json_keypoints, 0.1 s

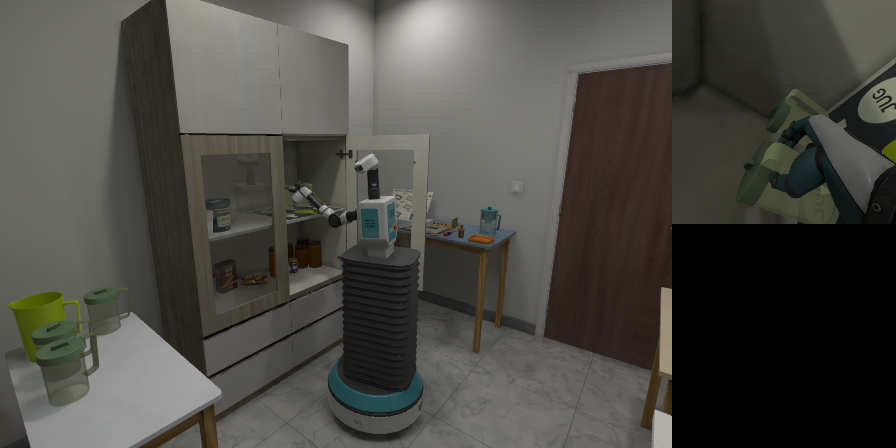R 779 -407 1233, 93 -34 11, -34 -94 -5, 41, tips 15 19 124, 24 74 125, 6 75 125, -10 40 66, -21 39 59. Base. Camera -583 1743 1558, 42 -88 -23, -90 -43 -1
{"arm": {"points": [667.4, -365.8, 1219.9, 789.7, -378.5, 1234.2, 769.1, -435.4, 1230.9], "thumb": [14.8, 18.9, 124.1], "index": [23.7, 74.3, 125.0], "middle": [6.4, 74.8, 125.1], "ring": [-9.9, 40.0, 65.6], "little": [-21.5, 39.1, 59.2]}, "base": [0.0, 0.0, 0.000]}

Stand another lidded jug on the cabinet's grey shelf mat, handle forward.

{"arm": {"points": [662.6, -363.8, 1220.6, 785.3, -375.3, 1235.0, 763.9, -434.5, 1231.6], "thumb": [14.8, 16.9, 124.1], "index": [23.7, 76.3, 125.0], "middle": [6.4, 76.8, 125.1], "ring": [-10.0, 40.1, 65.8], "little": [-21.1, 39.8, 58.7]}, "base": [0.1, -0.1, 0.000]}
